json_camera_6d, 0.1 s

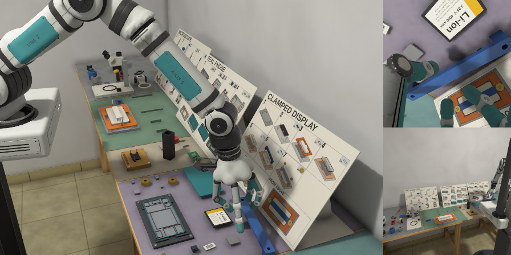R 130 201 1049, 24 88 40, 95 -30 9, 44, tips 0 -30 147, 112 -36 129, 17 24 147, -18 24 146, -113 -37 129. Base. Camera 747, -1 -89 -46
{"arm": {"position": [0.130, 0.201, 1.049], "rotation": [-0.201, -0.362, 0.910, 0.950, -0.297, 0.092], "gripper": 0.044, "thumb": [0.000, -0.030, 0.147], "index": [0.112, -0.036, 0.129], "middle": [0.017, 0.024, 0.147], "ring": [-0.018, 0.024, 0.146], "little": [-0.113, -0.037, 0.129]}, "base": [0.000, 0.000, 0.000]}

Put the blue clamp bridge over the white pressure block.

{"arm": {"position": [0.155, 0.215, 1.051], "rotation": [-0.211, -0.414, 0.885, 0.972, -0.183, 0.146], "gripper": 0.044, "thumb": [0.000, -0.030, 0.147], "index": [0.112, -0.036, 0.129], "middle": [0.017, 0.024, 0.147], "ring": [-0.018, 0.024, 0.146], "little": [-0.113, -0.037, 0.129]}, "base": [0.000, 0.000, 0.000]}
